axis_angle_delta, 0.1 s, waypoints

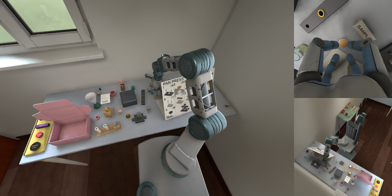R 549 26 870, 0 0 -100, 13 -99 0, 37, tips 0 -28 157, 28 0 158, 0 27 158, -28 0 157. Base. Head -6 54. Camera 12 156 1555, 58 -6 -81, -10 -100 0

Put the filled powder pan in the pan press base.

position: -0.1 -0.1 -3.6; rotation: 0.55 0.11 -0.83 0.1; gripper: 3.7; thumb: 0.0 0.1 0.0; index: -0.1 0.0 0.0; middle: 0.0 0.0 0.0; ring: 0.1 0.0 0.0
base: 0.0 0.0 0.0
head: 0.0 -0.3
